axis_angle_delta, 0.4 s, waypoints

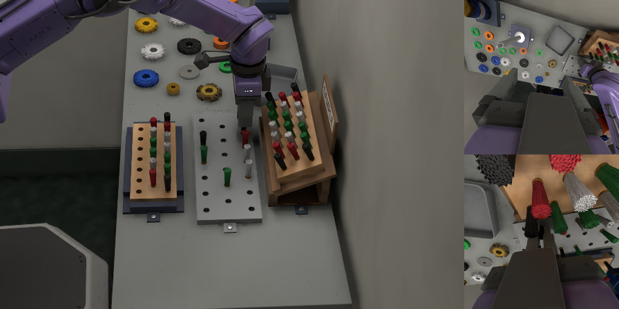R 573 -70 57, 0 -1 -100, -6 -100 1, 12. L 604 159 337, 0 0 -100, 0 -100 0, 94. Base. Camera 377 -1230 1082, 11 71 -69, 99 -12 3

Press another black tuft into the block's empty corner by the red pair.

right position: -13.7 1.0 6.8; gripper: 0.0
left position: 0.0 0.0 0.0
base: 0.0 0.0 0.0
